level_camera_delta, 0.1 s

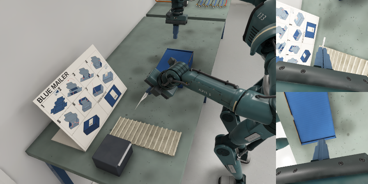R 148 601 1111, -8 98 -19, -92 0 40, 0. L -16 574 636, -47 74 48, 70 64 -31, 0. Base. Camera 773, -7 67 74, 99 11 0

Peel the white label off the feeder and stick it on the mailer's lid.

R500500500 L518497550499500497501 B500500500
